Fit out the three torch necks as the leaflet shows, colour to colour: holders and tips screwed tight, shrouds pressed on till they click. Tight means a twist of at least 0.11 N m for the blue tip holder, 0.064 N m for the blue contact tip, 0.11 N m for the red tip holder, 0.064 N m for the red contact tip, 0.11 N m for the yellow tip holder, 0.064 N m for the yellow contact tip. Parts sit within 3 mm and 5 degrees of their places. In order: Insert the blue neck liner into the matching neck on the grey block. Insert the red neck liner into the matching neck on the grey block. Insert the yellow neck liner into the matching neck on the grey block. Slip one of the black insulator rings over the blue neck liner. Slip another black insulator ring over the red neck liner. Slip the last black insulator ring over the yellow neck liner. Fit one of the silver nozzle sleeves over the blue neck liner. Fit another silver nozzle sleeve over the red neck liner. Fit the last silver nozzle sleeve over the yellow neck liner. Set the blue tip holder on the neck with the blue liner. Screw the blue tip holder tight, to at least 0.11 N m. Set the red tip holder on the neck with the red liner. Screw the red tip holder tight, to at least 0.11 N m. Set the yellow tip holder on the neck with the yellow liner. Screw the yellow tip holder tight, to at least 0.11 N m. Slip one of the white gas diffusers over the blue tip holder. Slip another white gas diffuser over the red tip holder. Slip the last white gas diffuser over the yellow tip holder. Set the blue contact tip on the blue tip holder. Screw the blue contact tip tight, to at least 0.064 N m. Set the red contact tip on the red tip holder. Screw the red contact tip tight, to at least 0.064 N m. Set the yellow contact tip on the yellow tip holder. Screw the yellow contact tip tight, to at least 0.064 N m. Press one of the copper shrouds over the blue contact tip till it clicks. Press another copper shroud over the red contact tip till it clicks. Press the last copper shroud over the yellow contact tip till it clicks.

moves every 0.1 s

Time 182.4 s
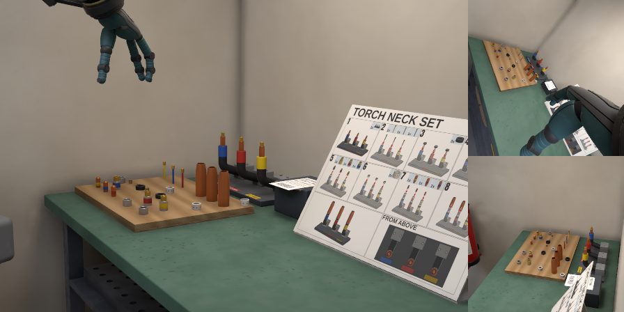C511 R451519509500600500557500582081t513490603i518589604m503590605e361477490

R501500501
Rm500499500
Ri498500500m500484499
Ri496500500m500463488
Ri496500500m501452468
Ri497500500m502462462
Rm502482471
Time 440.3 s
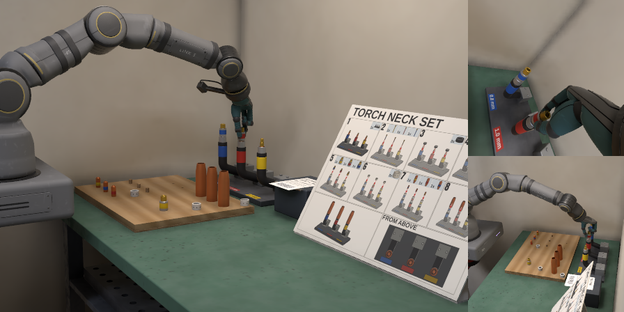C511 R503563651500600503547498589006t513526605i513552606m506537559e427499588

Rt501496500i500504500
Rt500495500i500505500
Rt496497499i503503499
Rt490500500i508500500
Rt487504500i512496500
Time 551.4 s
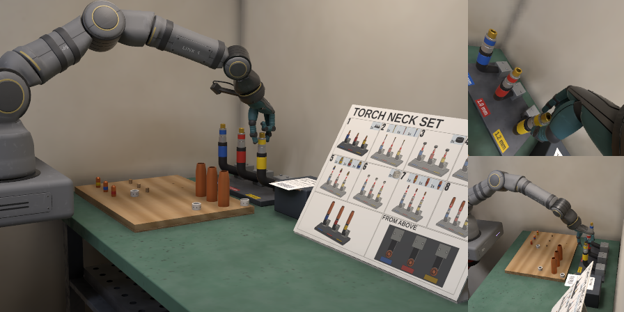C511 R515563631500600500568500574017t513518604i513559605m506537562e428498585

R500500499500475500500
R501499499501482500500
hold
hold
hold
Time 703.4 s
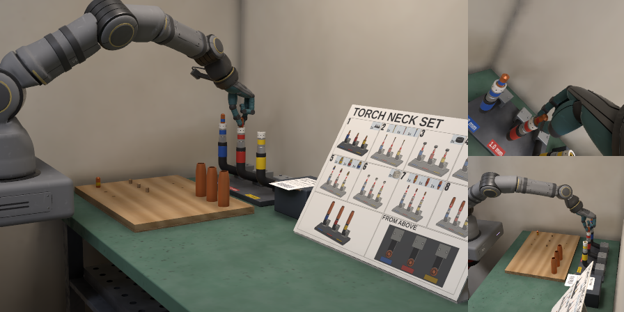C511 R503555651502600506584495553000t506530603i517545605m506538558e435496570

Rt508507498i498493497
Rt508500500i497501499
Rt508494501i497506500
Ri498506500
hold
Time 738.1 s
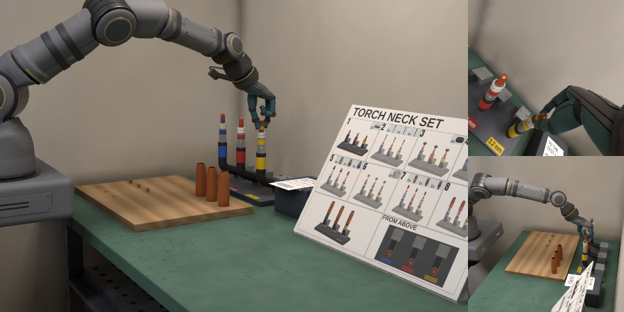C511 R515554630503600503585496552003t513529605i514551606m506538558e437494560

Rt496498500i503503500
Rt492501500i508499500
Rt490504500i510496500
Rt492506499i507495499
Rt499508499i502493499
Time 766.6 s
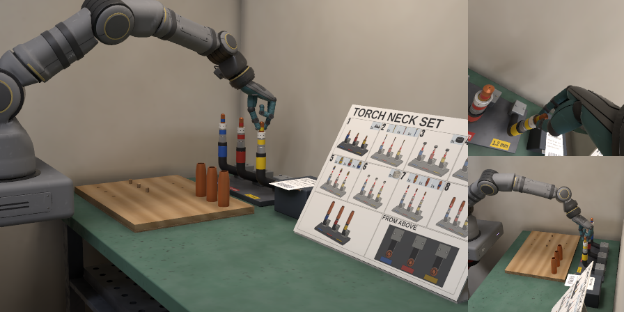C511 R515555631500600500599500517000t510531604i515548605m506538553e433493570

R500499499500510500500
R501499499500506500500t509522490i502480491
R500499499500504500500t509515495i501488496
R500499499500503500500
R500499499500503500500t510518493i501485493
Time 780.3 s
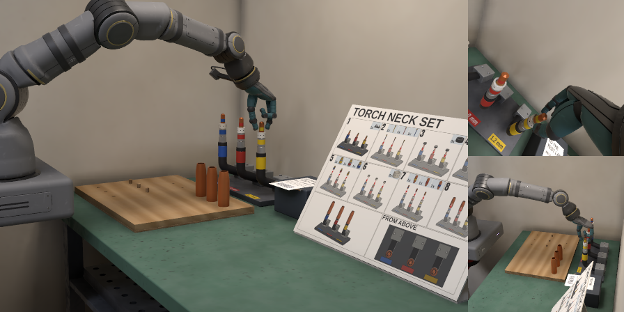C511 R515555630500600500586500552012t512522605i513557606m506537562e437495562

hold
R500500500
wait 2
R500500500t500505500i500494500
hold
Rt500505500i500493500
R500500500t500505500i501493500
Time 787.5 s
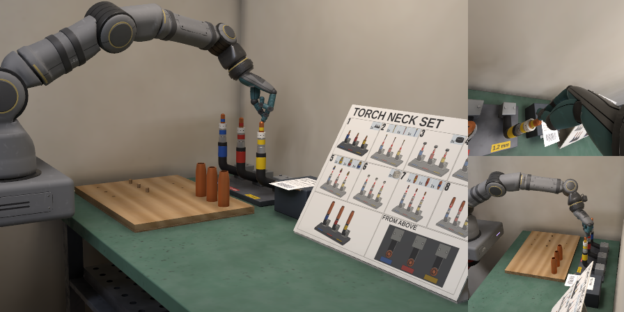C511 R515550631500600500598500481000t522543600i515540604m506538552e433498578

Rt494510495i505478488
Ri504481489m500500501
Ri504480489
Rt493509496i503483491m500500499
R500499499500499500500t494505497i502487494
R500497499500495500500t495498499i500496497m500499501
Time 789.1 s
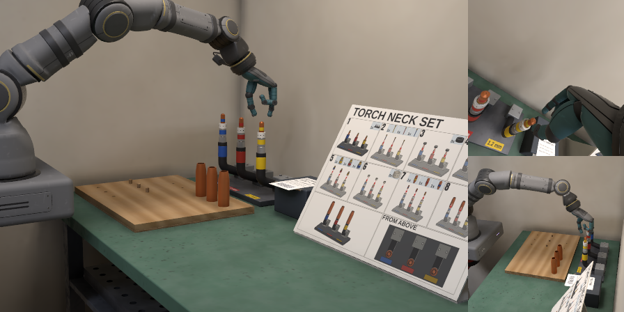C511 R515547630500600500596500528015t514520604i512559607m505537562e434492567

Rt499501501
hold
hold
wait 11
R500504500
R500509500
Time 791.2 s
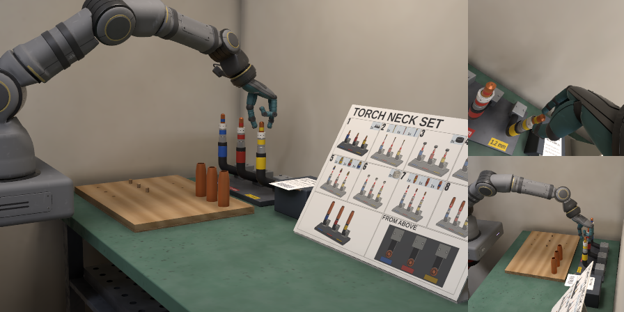C511 R515554630500600500596500528014t513521605i512559607m505537562e435494567

hold
hold
hold
hold
hold
R500500500
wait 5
Rt500505500i500489500
Ri500488500
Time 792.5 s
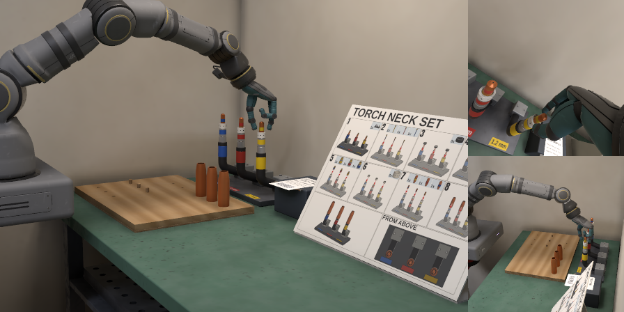C511 R515555630500600500596500528013t513522605i512558607m505537562e435494567

Rt500505500i501487499
Rt500505500i501490498
Rt500505500i500494499
Rt500505500
Rt501507498i502487496
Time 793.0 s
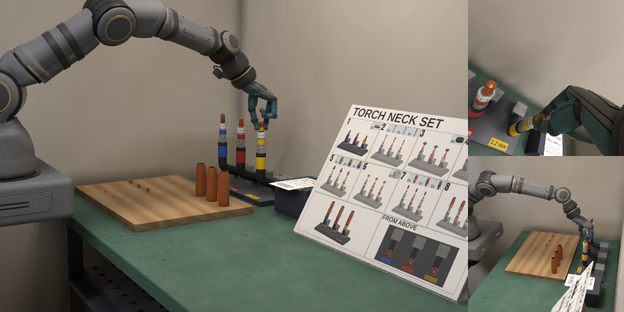C511 R515555630500600500596500528002t513528605i513548607m505537562e435494567

Rt502517493i504477491m500500497
Rt503525488i507468484
Rt503526488i507469484
Ri506469484m500500497
hold
Rm500500497
Rm500500497
R499498500
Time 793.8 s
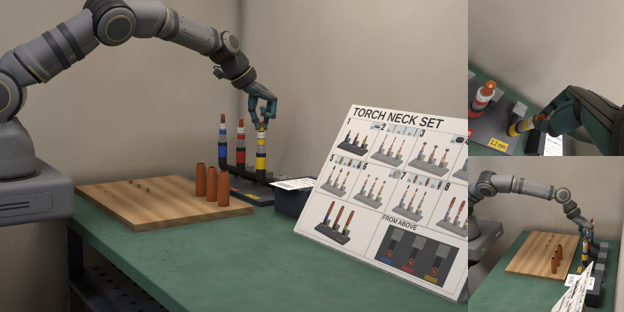C511 R515555630500600500596500528000t513528604i514546606m505537556e435494567

R499495500
R499491500m500500498
R498487500
R498482499500500500500
R498478499m500501499
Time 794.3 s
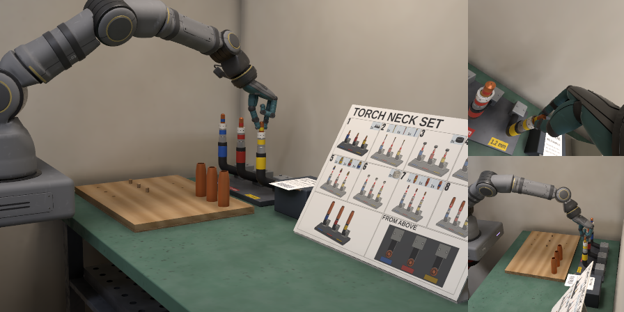C511 R515554630499600500596501528001t513528604i514546606m505537554e435494567

R498476499
R498477499
R498492499t503521490i505477486
Rt505522490i505477486
hold
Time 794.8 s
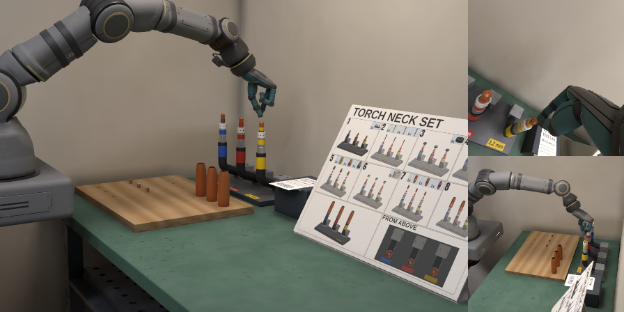C511 R515548630500600500596500528000t508537601i516534602m505538553e434492567

R501501499i504483489
Rt507512494i502492494
hold
R500498500t506509496i501494496
R500493500t504498501i499506503m500499502
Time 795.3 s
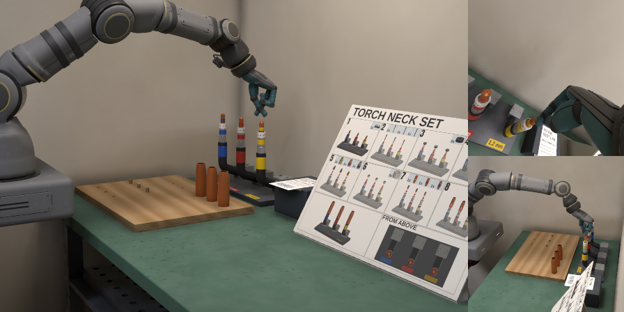C511 R515548630500600500596500528000t509545598i517527598m505538553e434493567

R499492500t502482505i497524508m500499503
R500499499t501475506i497529507m500498507
R500507499t501477505i498525505m500499507
Rt502481504i498523504m500500506
R500505500t503492501m500501503
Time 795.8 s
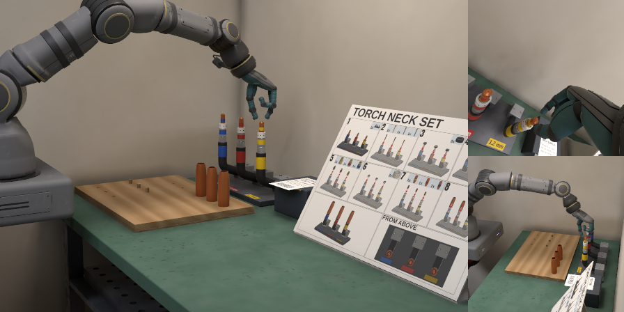C511 R515549630500600500596500528012t510521604i514556605m505536561e434493567

Rt502498500
Ri499501500
Rt501500500
R500501499
R500506499
R500510499
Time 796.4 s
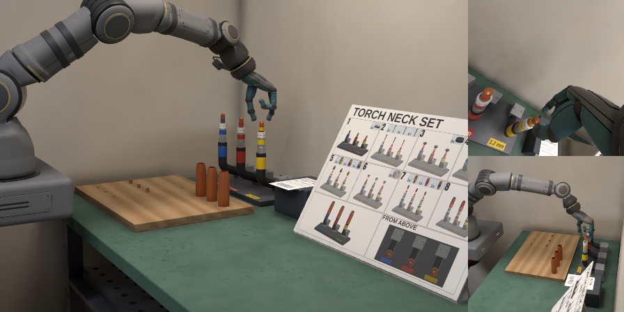C511 R515550630500600500596500528015t512520604i513559605m505537562e434493566

R500513500t501501500
R500513500
R500512500
R500508500
hold
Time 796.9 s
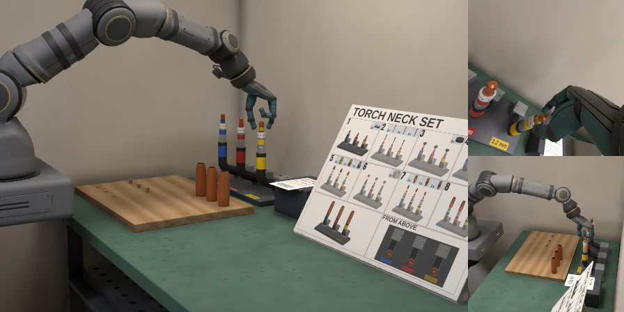C511 R515555631500600500596500528014t512521604i513559605m505537562e435494567

R500501499
hold
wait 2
Rt500503500i499496500
Rt500504500
Ri500495500
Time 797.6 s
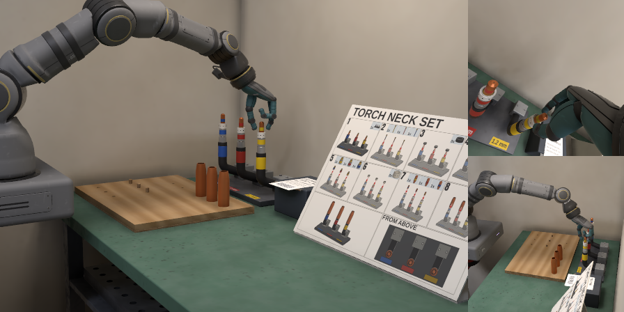C511 R515555630500600500596500528011t513523604i512557605m505537562e435494567

R501500500t500503500i500495500
Rt500503500i501495500
Ri500495500
R500499500t500503500i501495500
Rt500503500i501495500
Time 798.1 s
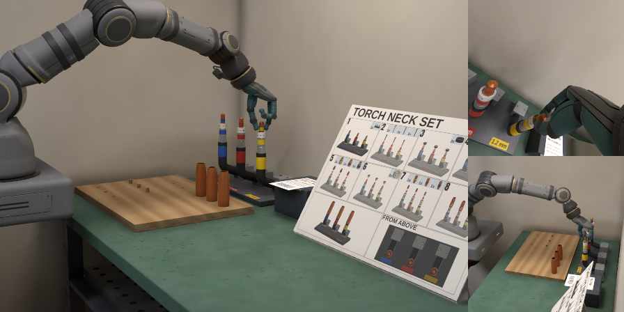C511 R515555630500600500596500528005t513526604i513551606m505537562e435494567

Rt500503501i500499500
Rt500500501i500498499
Rt501507498i502489496m500500499
Rt502517493i504479491m500500497
Rt503525488i505472486
Rm500500497
Rt503525488m500500497
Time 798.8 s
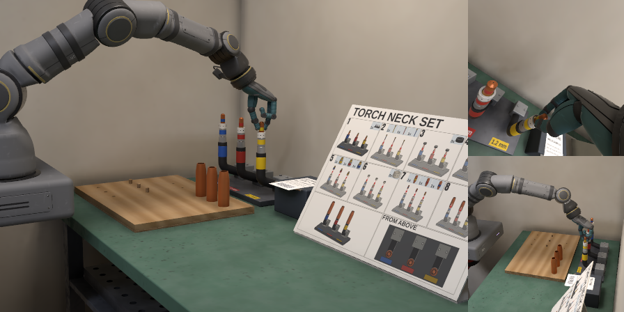C511 R515555630500600500596500528000t513530604i514548605m505537559e435494567

hold
Rt503524489i505473486m500500497
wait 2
R499499500500501500500m500500498
R499499500500502500500
R499499500500504500500
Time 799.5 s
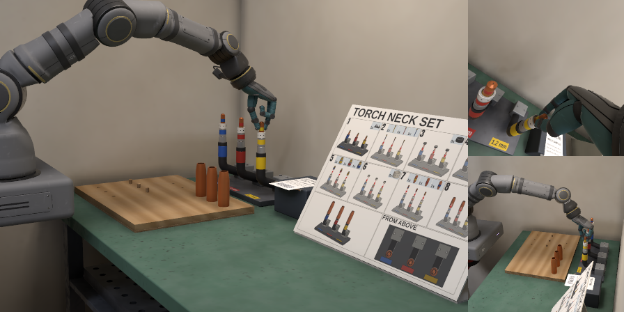C511 R515555631500600500596500527000t513530604i513548606m505537555e435494567

R499499500500506500500m500501498
R499499500500509500500
R500499500500511500500
R500499499500512500500
R500499499500513500500
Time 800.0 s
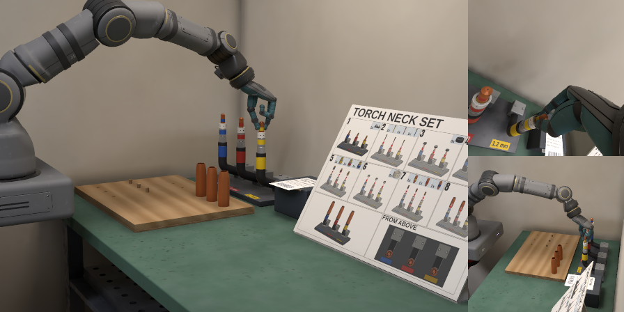C511 R515555631500600500599500516001t512530604i514547606m505538553e434494570

R499499499500513500500
R499499499500513500500
R499499499500513500500t505522490i505477488e496503514
R500499499500513500500t506523489i505475487
R499499499500513500500t506525488i505474486
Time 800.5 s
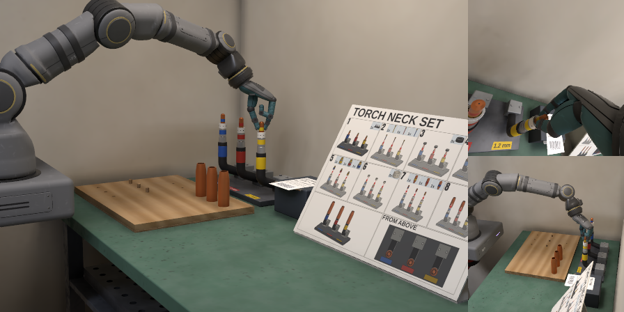C511 R515555631500600500600500498000t511530604i513547606m505538553e433496575

R499499499499513500500
R499499498499513500500
R499499499500511500500
R499499498500508500500
Rt509524489
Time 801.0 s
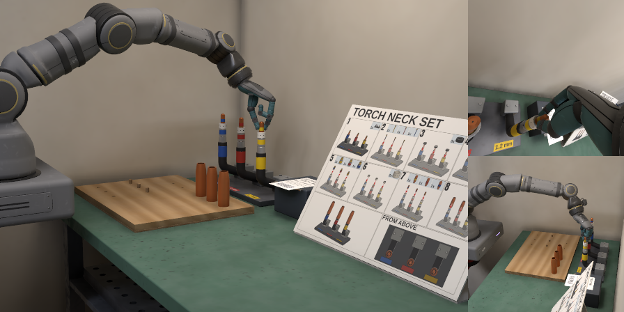C511 R515555631500600500598500480000t509530603i514547606m505538553e433499579

hold
hold
R499499498500503501500
R499499498500506501500t510525489
R499499498500508500500
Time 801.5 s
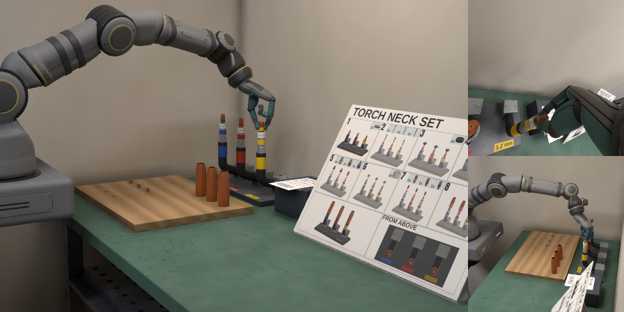C511 R515555631500600500597500476000t509530603i514547605m505538553e433500580

R499499498500510500500t511525488i504475487
R499499498500510500500
R499499498500511501500
R499499498499510500500
R499499498499509500500t513525488
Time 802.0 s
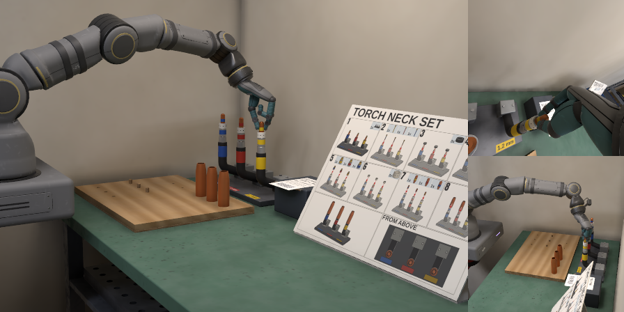C511 R515555631500600501593500463000t508530603i515546605m505538553e433504584

R498499498499506500500
R498499498
hold
Rt514525488
hold
R499499499500500500500
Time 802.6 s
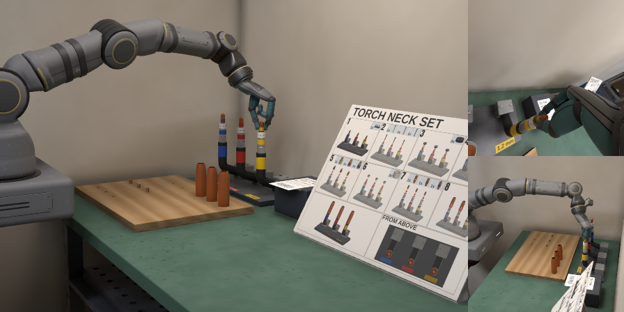C511 R515555631500600500590500457000t509530604i515547606m505538553e433506585

hold
hold
Rt495513493i504475486
Rt493508497
Rt493505498
hold
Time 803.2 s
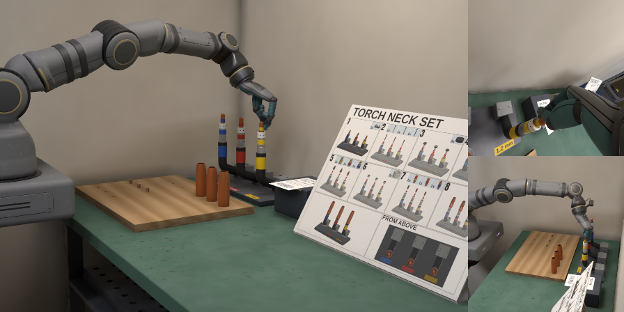C511 R516555630501600500590499456000t523547598i514543604m505538553e433507585

Rt496503497i504480489
R495498499500500501500t494493502i501492496m500500502
Rt492480505i498508501m500500505
Rt492475506i498515502m500499505
Rt491474506i498515502m500499504
Rt490480503i498512500m500500502
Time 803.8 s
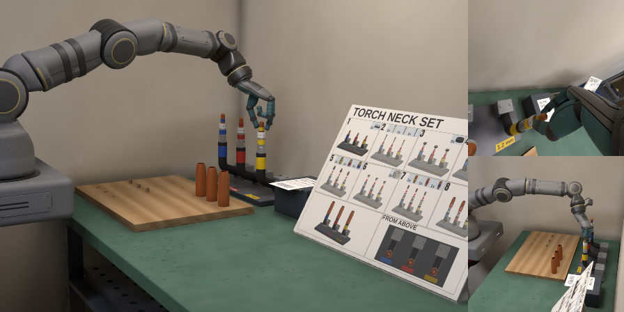C511 R515555630500600500590500456012t515523603i512557606m505537558e433506585

Rt495492501i499505500m500500502
Rt499500500i499500500m500500502
Rt501504500
Ri500498500m500500502
hold
hold
Rm500500501
hold
R500499500
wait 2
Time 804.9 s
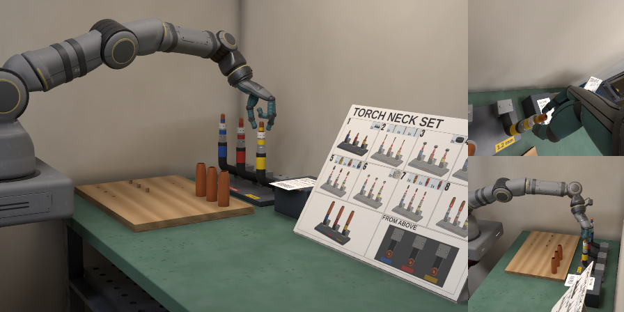C511 R515555631500600500590500456014t513521604i512558606m506537562e433506585

hold
R500490499t500499500i500501500
R499481499500499500500t500493500i500507500
R496471499500495500500t500490500i500510500
R490469498500490500500
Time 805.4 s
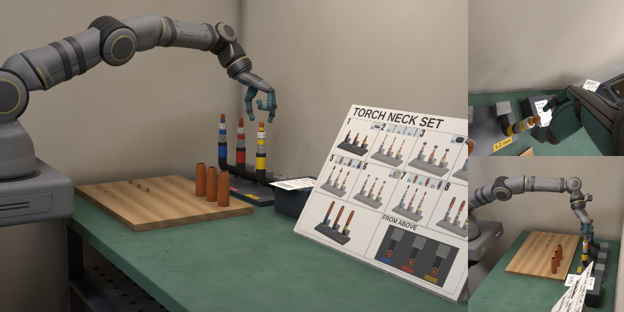C511 R514549631500600500591500459024t513515604i512565606m506537562e432505585

R481477497500484500500
R472488496501480500500t500498501i500501500
R467501495500478501500
R466508495500477501500
R468513495500477501500
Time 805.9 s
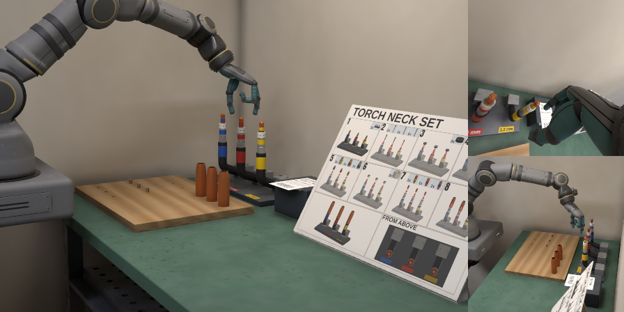C511 R502546629500600500599500488029t512511605i512568606m506537562e426486573

R470516496500477501500i501499499
R472518496500477501500
R474519496500477501500
R475520497500476501500
R476521497500477501500
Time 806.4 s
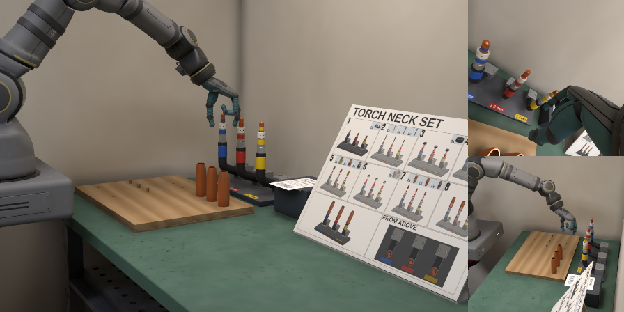C511 R491554628500600500597500522028t512511605i513567605m506537562e419478564

R477523497501477500500
R478525497501477500500
R478528497500476500500
R479532497500477501500
R482537497500480501500
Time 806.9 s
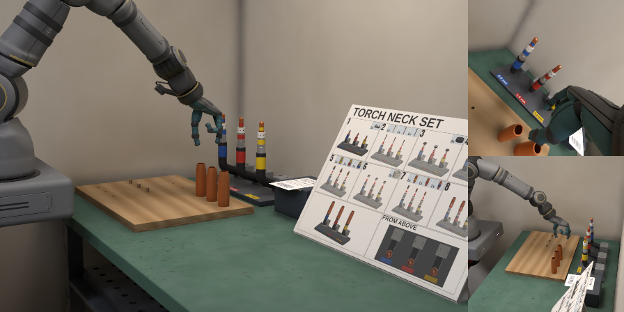C511 R481566627500600500584500554028t512511605i513567605m506537562e418476560

R485542498500485501500e507506510
R489539498e504507518
R494531499500496500500e501506522
R498518499e500504515
R500508499e500502508
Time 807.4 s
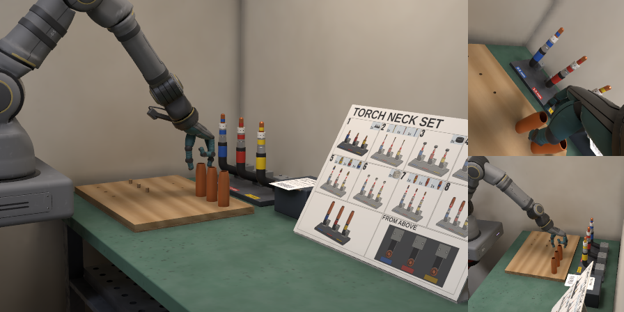C511 R477579626500600500578500563028t512511605i513567605m506537562e420479565

Re500501503
hold
hold
R501505500t500505500i500495500
R501509500
R500511500t500505500i500495500
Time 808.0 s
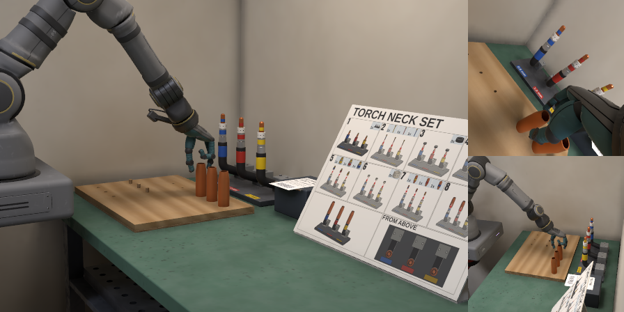C511 R478581626500600500578500562024t513514605i513564605m506537562e420479567

R500508500t500505500i500495500e495502515
Rt500505500i500495500e496501510
Rt500505500i500495500
Rt500505500i500495500
R501500499t500506500i500499500
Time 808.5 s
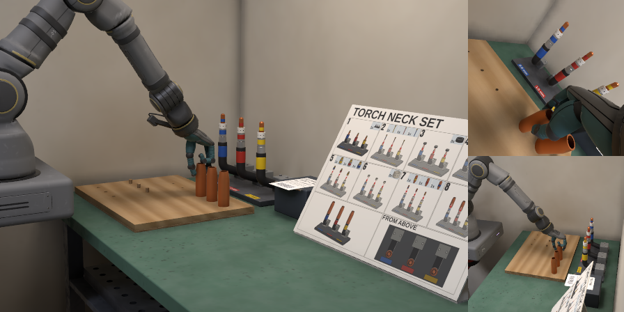C511 R477583627500600500578500562014t513520605i513558606m506537562e419479571

Rt500506500
Rt500506498i500493498
Rt501511496i502486496m500500498
Rt501515494i502481494m500500497
hold
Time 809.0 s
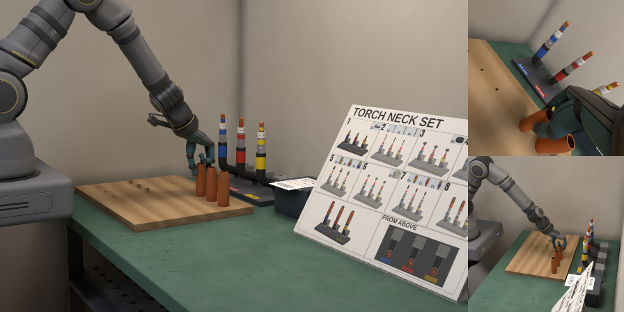C511 R478583626500600500578500562011t513523604i513556605m506537560e419480571

R500499500t501516495m500500497
R500493500i503484495e506499485
R500485500m500500497
R501477499
R501472500
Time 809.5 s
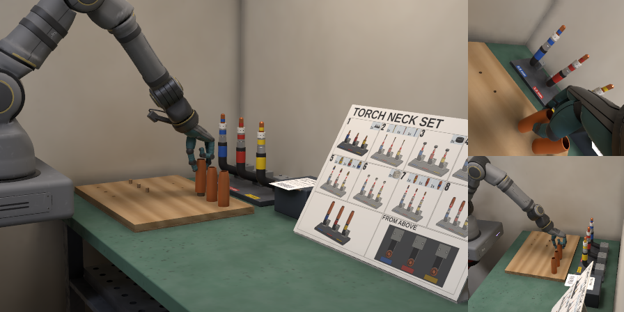C511 R478579626500600500578500562011t513523604i513556605m506537556e421479565

R501463505m500500498
R503454510
R505446519
R508443526500499501500m500500498
R509443533501498501500
